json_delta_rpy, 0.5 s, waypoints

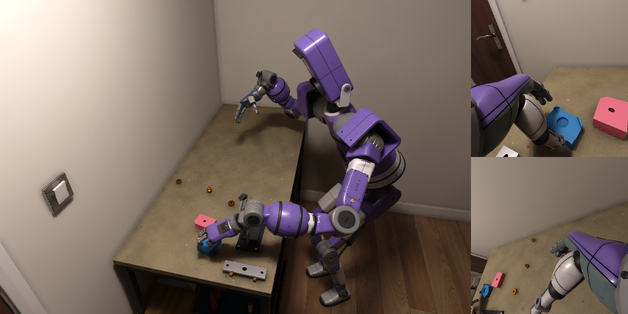R 393 -296 267, 30 81 -51, 73 -54 -42, 96, tips 15 -12 123, 21 106 124, 4 106 125, -13 107 122. L 674 237 68, 19 -39 -90, -98 -15 -14, 68, tips 15 -7 124, 24 -89 126, 6 -90 125, -10 -40 66. Base. Camera 744 1070 975, -17 -81 -56, -97 24 -5

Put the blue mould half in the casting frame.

{"left": {"position": {"x": 9.7, "y": -10.0, "z": -1.4}, "rotation": {"roll": 13.1, "pitch": 2.7, "yaw": -27.3}, "grip": 0.72, "thumb": {"thumb_x": 0.0, "thumb_y": 2.3, "thumb_z": -0.1}, "index": {"index_x": 0.1, "index_y": -0.7, "index_z": 0.0}, "middle": {"middle_x": 0.0, "middle_y": 0.4, "middle_z": 0.0}, "ring": {"ring_x": -0.1, "ring_y": -0.7, "ring_z": -0.9}}, "base": {"forward": 0.0, "left": -0.1, "turn_left": 0.0}}
